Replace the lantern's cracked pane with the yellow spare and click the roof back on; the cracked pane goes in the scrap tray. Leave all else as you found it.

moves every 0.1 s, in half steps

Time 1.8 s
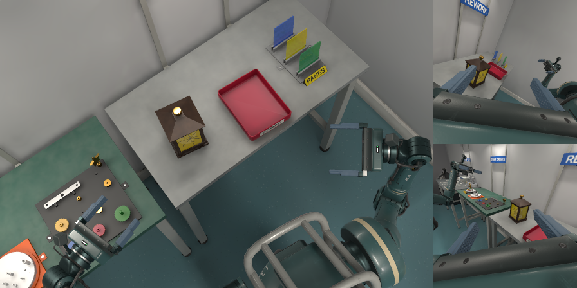C566 R553772363401510512508471595110e607841343 L417761322559508580580480443110e408823250

hold
R500496500 L500496500
R500482500e500482500 L500482500e500482500
R500466500e498466499 L500466500e500466500
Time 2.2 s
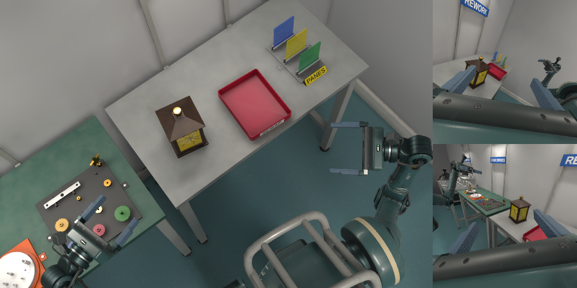C566 R553770363401510512508471595110e608839344 L417759322559508580580480443110e407821250

R500454500e502454501 L500454500e498454499
R500450500e504450505 L500450500e497452501
R500450500e503450506 L500450500e496452503
R500458500e500458500 L500458500e500458500
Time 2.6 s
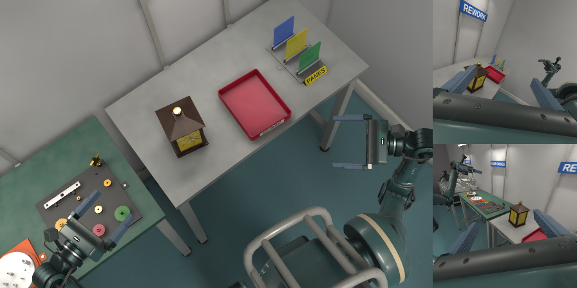C566 R553760363401510512508471595110e608828345 L417748322559508580580480443110e407811251

R500460500e499460497 L500460500e501460498
R500460500e499460497 L500460500e501460498
R500468500e495468493 L500468500e504466500
R500484500e493482492 L500484500e505482498
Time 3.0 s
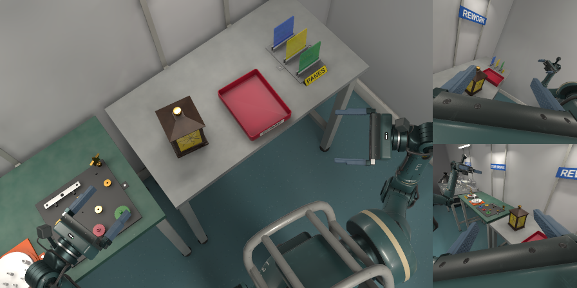C566 R553751363401510512508471595110e608820344 L417740322559508580580480443110e407802251

hold
hold
hold
hold
hold
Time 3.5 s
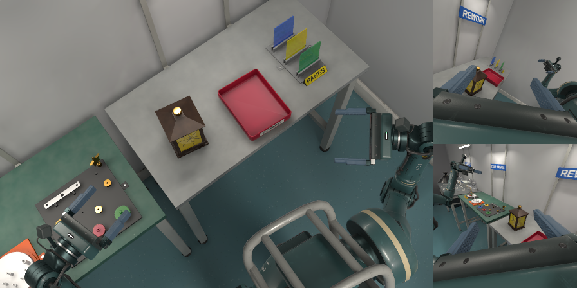C566 R553751363401510512508471595110e607819343 L417740322559508580580480443110e408801250

B501499501
B502496502
B503492504
B505488506
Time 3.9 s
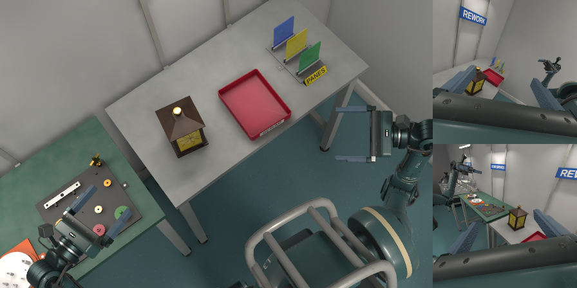C566 R554751365401510511507471595110e608819345 L418740323558507581580480444110e409801251

B506484507
B508481509
B509478511
B511475512
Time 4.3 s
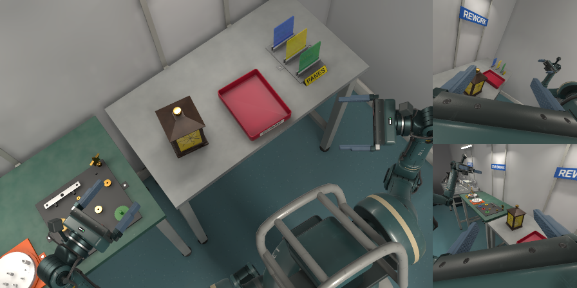C566 R556751372401510508505471595110e612819354 L422740326556507582582480446110e415801254

B512472513
B513470515
B514468516
B515466517
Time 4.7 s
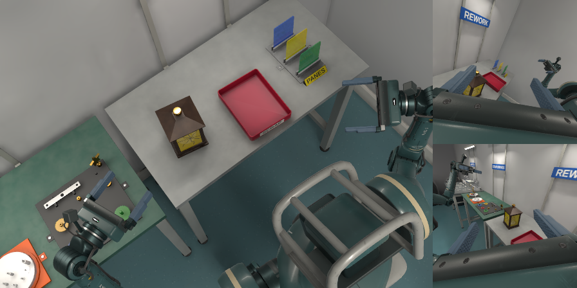C566 R561751384401510504501471596110e617819368 L429740332552507585584480450110e425801260

B516465518
B516464518
B516463518
B516462519
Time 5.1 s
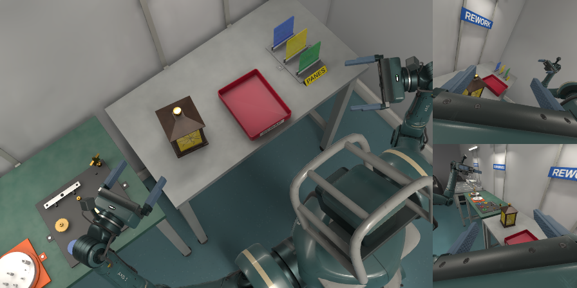C566 R565751398401510498495471595110e622819386 L436740340548507588587480455110e436801267

B516462519
B516462519
B516463518
B516464517
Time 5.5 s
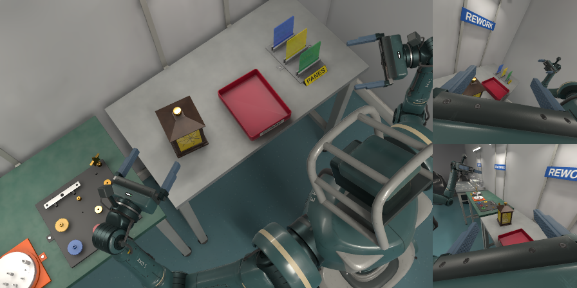C566 R569751416401510492489471595110e626819405 L444740349542508590590480460110e448801276

B515466517
B514468516
B513470515
B512472514
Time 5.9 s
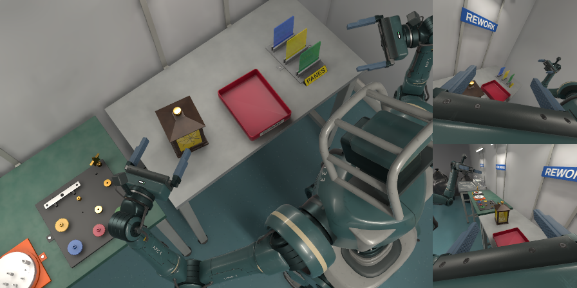C566 R571751429401510487485471594110e629819422 L450740356537508592591480465110e457801284

B511475512
B509478511
B508482509
B507485508
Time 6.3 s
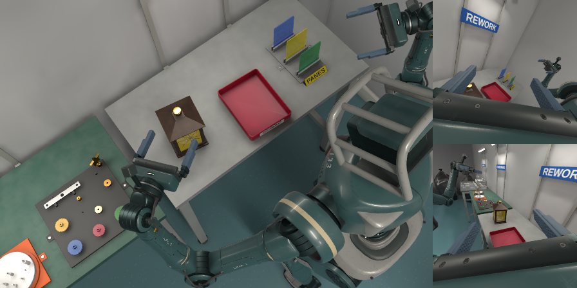C566 R573751437402510484482471594110e630819433 L453740361535508593592480467110e463801289

B505488506
B503491504
hold
hold
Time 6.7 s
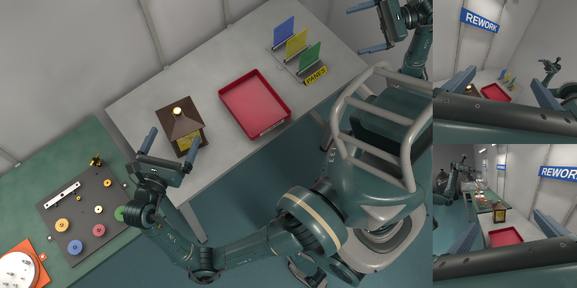C566 R573751441402510483481471594110e631819438 L455740363534508594593480468110e466801292

hold
hold
hold
hold
hold
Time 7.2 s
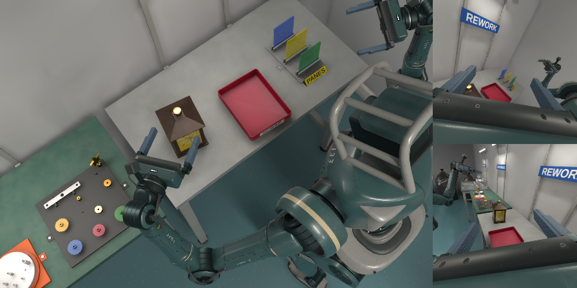C566 R573751441402510483481471594110e631819437 L455740363534508594593480468110e466801291

R489508497499500499500 L499506504499500501460
R473518496499498496500 L497512508496500501460
R456528493499498493500 L496518516494498503460
R442538490500498492500 L494524520492498506462
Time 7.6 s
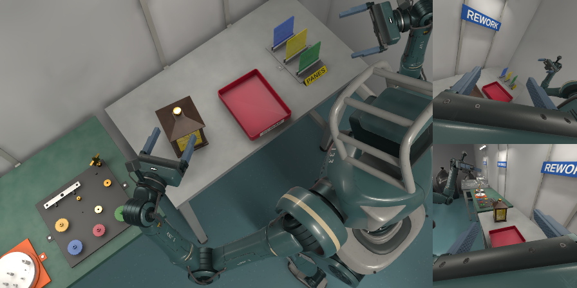C566 R567754440403513482479472594110e630821436 L454742365533510594593481469087e466801291

R428548487499498490500 L493534527489496506500
R417554484497496489500 L489544534486496508500
R412556483497496486500 L489550540484496510500
R412556483497496486500e469512491 L487554541482496510500
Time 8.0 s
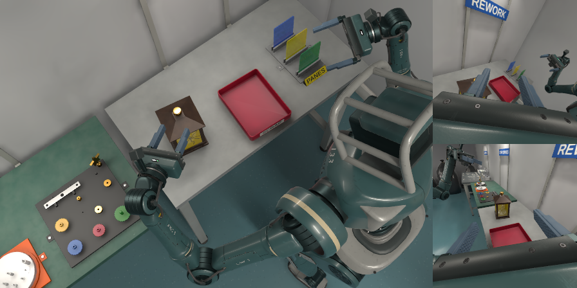C566 R550766437405522479474476593110e626824433 L452751372530522593595483474058e466801291

R415556483496498487500 L489556542482494510500
R414558482496498487500 L486554542483494511500
R415558480497496486500 L487554541483496511500
R414558479497496486500 L486554542482496510500
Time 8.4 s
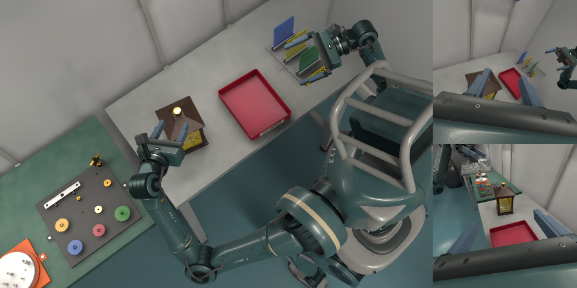C566 R533777433407530476470480593110e618826432 L450762380525535590597487478058e465800292

R412558480499496487500e449508489 L486556542482494510500e494498520
R414558482499498487500e445508487 L487554541483494511500e494500523
R414556482496498487500e446502489 L487554541483494511500e494498523
R414556482496496487500e445498490 L487552541482494510500
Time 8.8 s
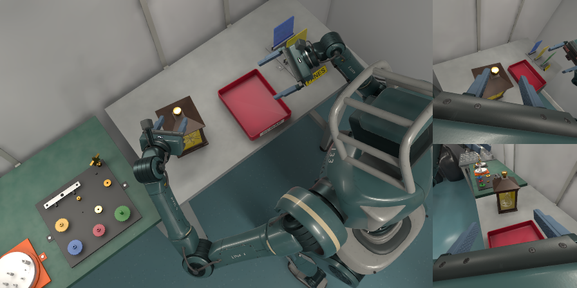C566 R512792428412539473465486593110e607827429 L446776391517551585598493484058e463799297

R412556483497496486500e443496489 L489550540482496510500
R412558483497498486500 L489546534484496510500
R414558482497498486500 L490536527487496507500
R414556482497496486500 L493528521492496506500
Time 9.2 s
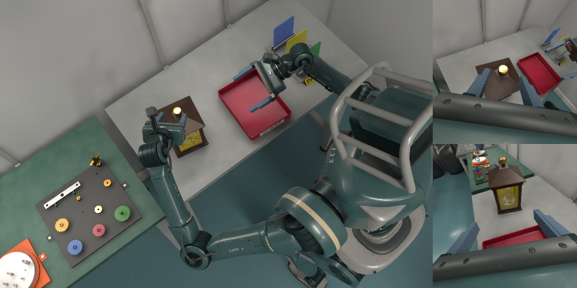C566 R493805423418548469461492592110e595826427 L444786398511561578599498487058e462799302

R412556483499496487500 L496520516494498503500
R414556484497498489500e436484482 L496514510496500501500
R424550486497498489500e441482480
R436542487497498489500
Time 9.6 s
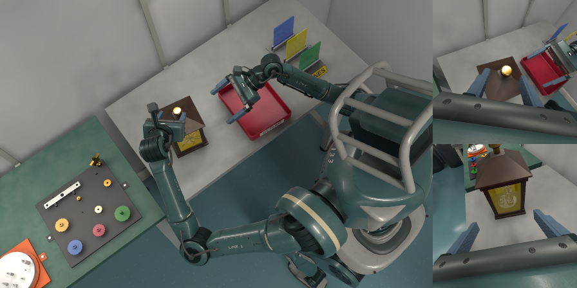C566 R474817419424555466458497591110e581822423 L443789401509564576599499488058e462799304

R452530491499498493500
R466522494499500496500
R483510497
R496502501
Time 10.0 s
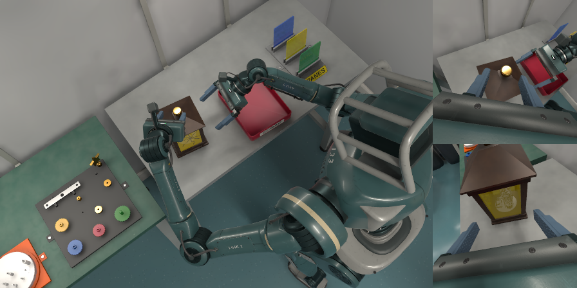C566 R467822418426557465457500590110e575819422 L443789401509564576599500488058e462799304

hold
hold
R494506497 L503504503500500500488
R487514496 L504510507
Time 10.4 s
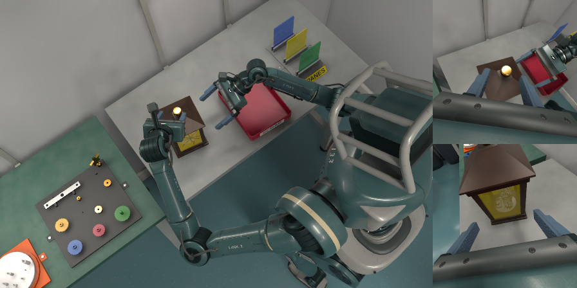C566 R466823418426557465457500590110e575819422 L443789401509564576599500488055e462799304

R479522490 L504518513
R472530489500502500500 L506522517
R469530486 L506524520499498501500
R467528484 L506522520
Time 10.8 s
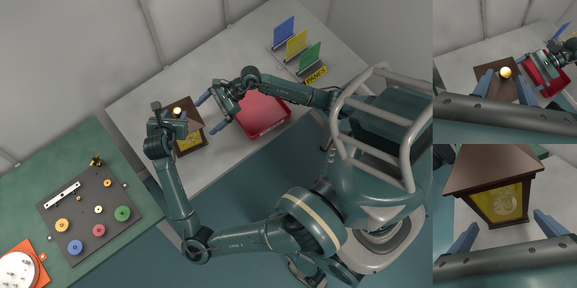C566 R461829415426557465458500591110e572818419 L445793404509565576599500489046e463801306

R466526486 L504518518
R469524486 L503516517
R476516487 L500512514
R484512493 L500508511
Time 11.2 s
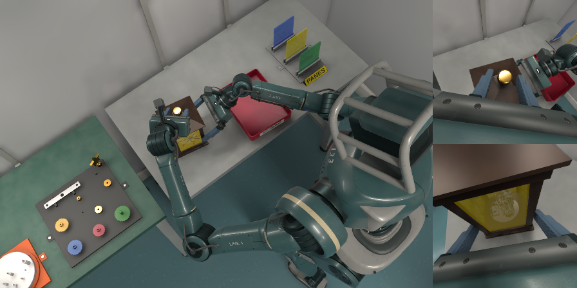C566 R454834412426557465458500591110e567816416 L445797408508565576599500489046e464802308

R492506497 L501504507
L501502501
R500500500
L500500500500500500490
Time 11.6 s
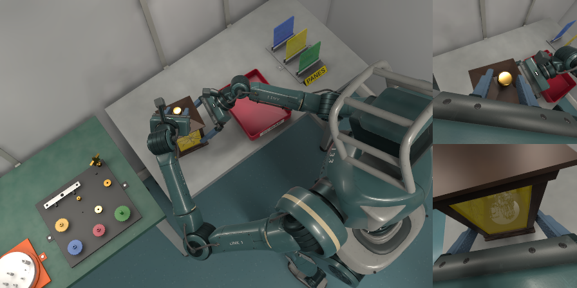C566 R453834412426557465458500591110e566815416 L445798409508565576599500489046e464802308

L500500500
hold
hold
R500500500500500500480 L500500500500500500464
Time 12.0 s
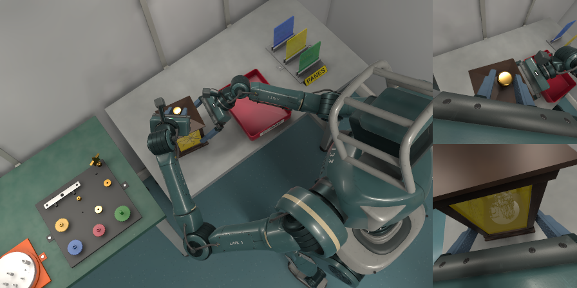C566 R453834412426557465458500591110e566815416 L445798409508565576599500489036e464802308

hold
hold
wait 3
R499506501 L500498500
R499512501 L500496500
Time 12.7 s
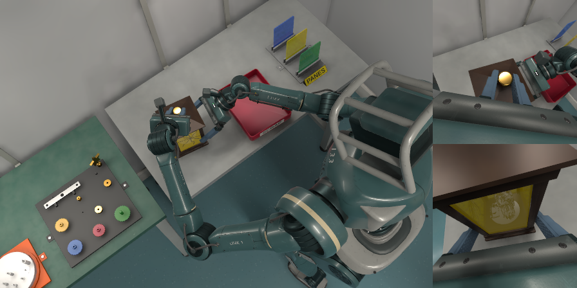C566 R453834412426557465458500591106e566815416 L445798409508565576599500489027e464802308

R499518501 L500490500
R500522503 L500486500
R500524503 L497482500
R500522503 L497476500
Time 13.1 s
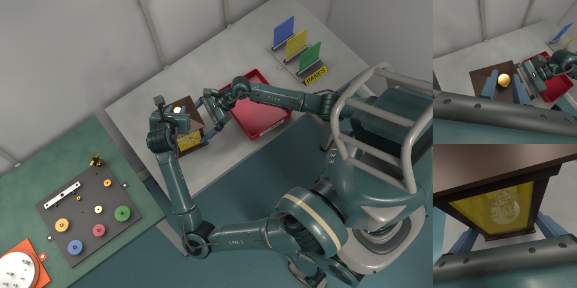C566 R453835412425556465458500591106e567815416 L446794409508565576599500489028e463801309

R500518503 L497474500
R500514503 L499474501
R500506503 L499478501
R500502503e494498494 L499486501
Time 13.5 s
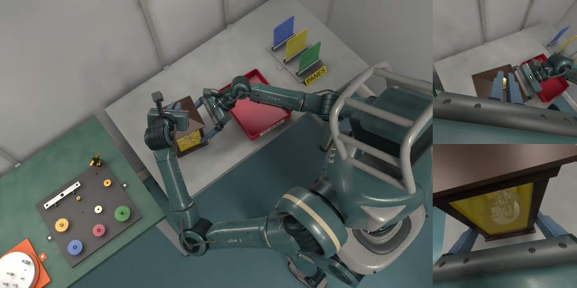C566 R453835412425556465458500591106e567816416 L445788408508565576599500489004e462798311

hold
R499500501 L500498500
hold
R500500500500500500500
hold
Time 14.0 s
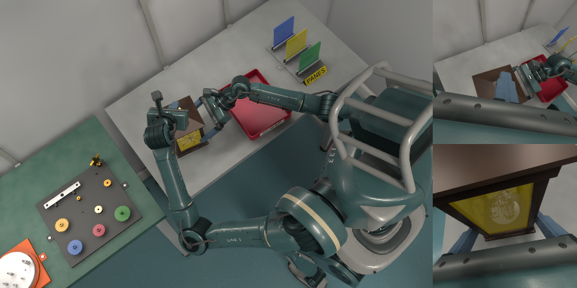C566 R453835412425556465457500590106e566816415 L445788409508565576599500489000e462797311

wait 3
L500500500500500500540
L500500500500500500540
L500500500500500500540
L500500500500500500538
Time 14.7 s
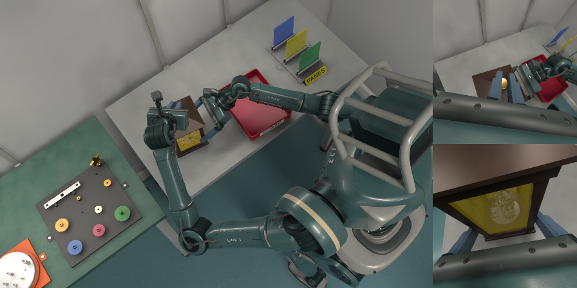C566 R453835412425556465457500590106e566816415 L445788409508565576599500489017e462797311

hold
hold
hold
hold
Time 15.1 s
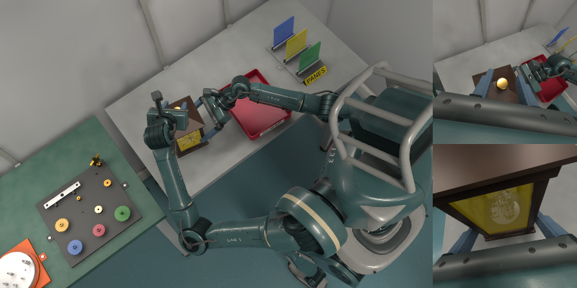C566 R453835412425556465457500590106e566816415 L445788409508565576599500489046e462797311

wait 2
L500502500
L500506500
L500508500
L500514500
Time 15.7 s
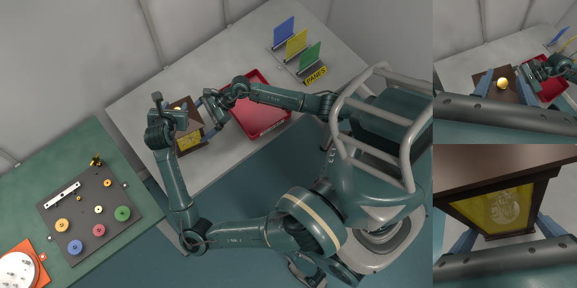C566 R453835412425556465457500590106e566816415 L445789409508565576599500489046e462798311

L500520500
L500524500
L500528500
L500526500
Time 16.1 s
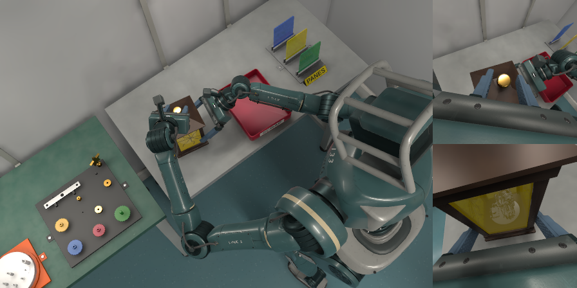C566 R453835412425556465457500590106e566816415 L445795409508565576599500489046e463800309

L500520500
L500514500
L500508500
hold
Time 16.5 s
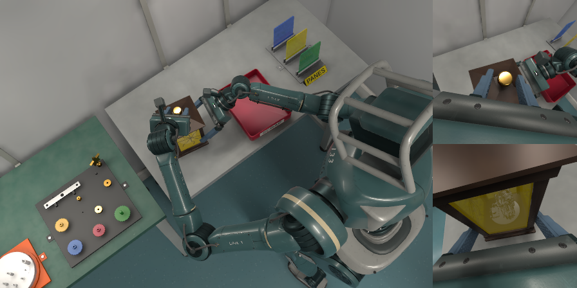C566 R453835412425556465457500590106e566816415 L445797409508565576599500489046e464802308

hold
L500500500501500499491
hold
hold
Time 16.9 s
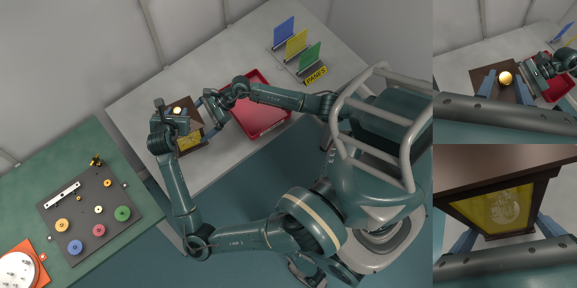C566 R453835412425556465457500590106e566816415 L445797409509564576599500489037e464802308

hold
L500500500500500500464
hold
hold
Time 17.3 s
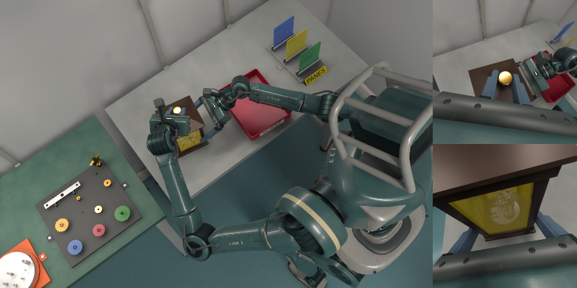C566 R453835412425556465457500590106e566816415 L445797409509564576599500489027e464802308

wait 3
R500504500
R500508500 L500496500
R500512500 L500492500
R500516500 L500486500
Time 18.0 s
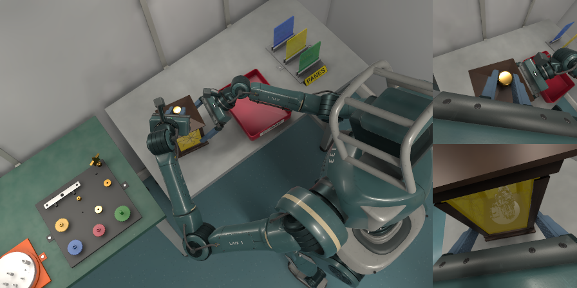C566 R453835412425556465457499590106e566816415 L446796409509564576599500489027e464801308

L500480500
L499474501
R500514500 L499472501
R500510500 L499472501
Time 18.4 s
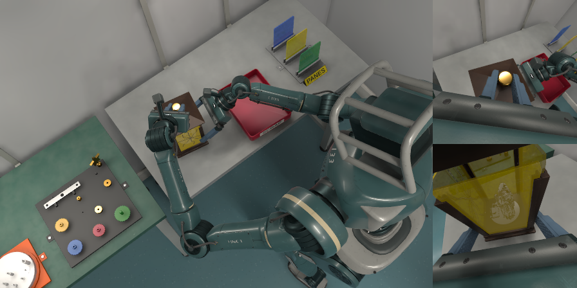C566 R453835412425556465457499591106e566816415 L446790409509564576599500489027e462799309

R500506500 L499476501
R500502500 L500482500
hold
hold
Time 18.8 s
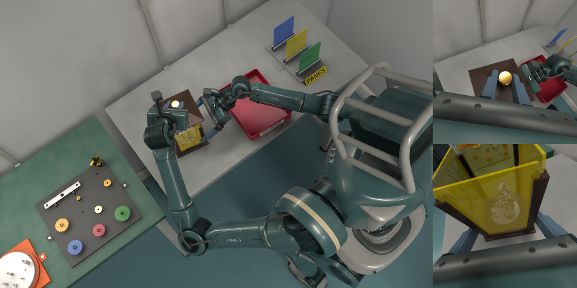C566 R453835412425556465457499591106e567816415 L446787409509564576599500489027e461797311

hold
R500502500501500499510 L489500494
R501500501 L477500489
R510494504 L459502479
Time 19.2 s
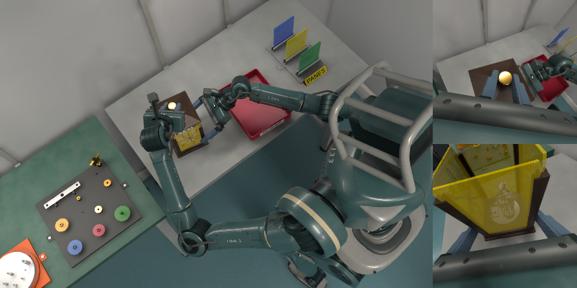C566 R454834412425556465457499590110e567816415 L442788407509564576599500489027e461797310

R520484509 L442504470
R534468514 L427504463e496490490
R542448514500500497500 L417504459
R537428503503500494500 L414504456
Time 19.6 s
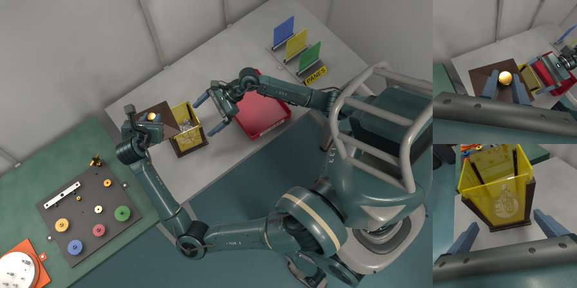C566 R461826415426558466458500591110e571818418 L426789399509564576599499488027e460794307

R525412489503500492460e489482517 L414504456
R517402477503500492460e475470511 L422504459499498501500
R510408470503500492460e466462508 L435504466
R489436458504500493460 L455502477
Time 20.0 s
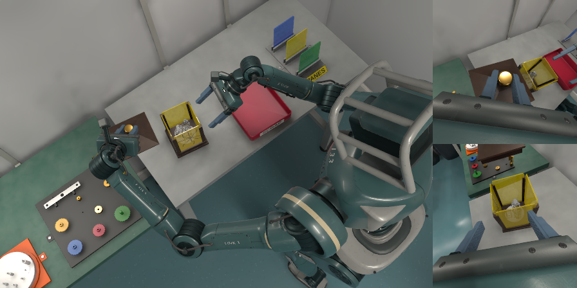C566 R464806409429563467458500591082e567812422 L410789390509564576599499489027e458789308

R472466449503500494460e463466491 L472502486
R470488456500500497460e476474496
R480500472500500500460e489486500 L496500499
R492504489500500500464e496494501
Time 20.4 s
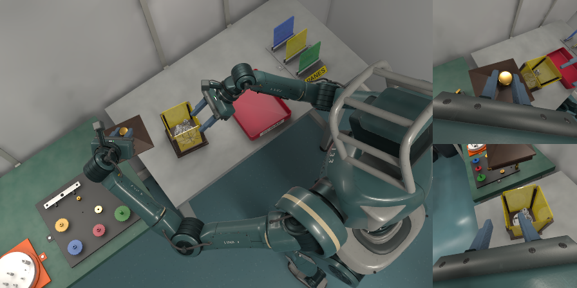C566 R458804401431564468458500591046e561806421 L407790389509564576599500489027e457787308

R497502497
hold
hold
R493506496500500500496
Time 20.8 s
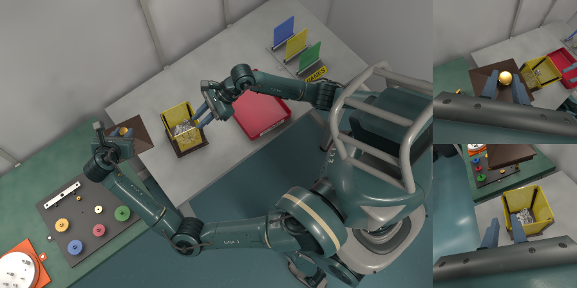C566 R458804401431565468458500591024e561806421 L407790389509564576599500489027e457787308

R484514493
R473522487e492492497
R467528484499498501500e489486500
R466530483e487486493
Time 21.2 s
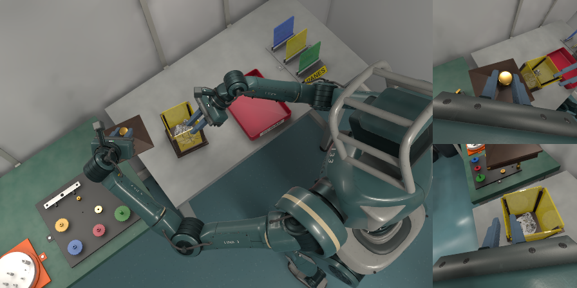C566 R453808398431564467458500591020e559804420 L407790389509564576599500489027e457787308

R469528486e487486493
R475522489e489486497
R483516491e492490500
R492508494
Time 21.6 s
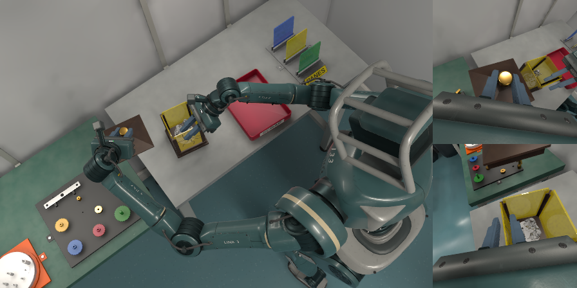C566 R447813396431564467457500590020e557801419 L407790389509564576599500489027e457787308

hold
hold
R500500500500500500480
hold
